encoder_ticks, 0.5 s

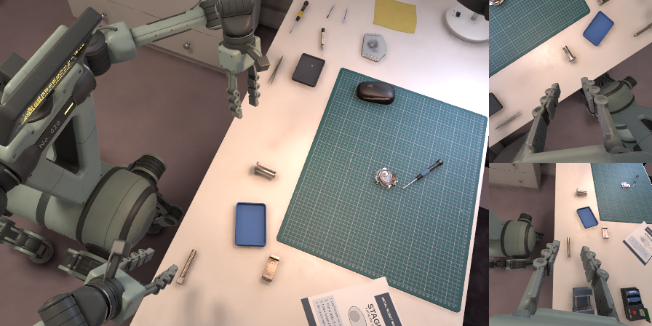R joints 86 68 -50 108 -57 89 -29, 477 -202 186, 15 64 -75, 98 -20 2, 45. L joints 86 52 -41 110 -81 116 39, 489 220 179, 24 -21 -95, -36 -93 12, 45. Torso joints 152. Camera 666 -376 1010, -13 47 -87, 93 37 6
3030,2821,1475,3276,1396,3060,1716,45,3032,2635,1581,3296,1125,3369,2496,45,152

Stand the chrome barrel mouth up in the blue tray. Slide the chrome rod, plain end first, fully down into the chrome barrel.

2959,2784,1423,3253,1337,3063,1593,45,3169,2476,1267,2990,1147,3359,2493,45,151
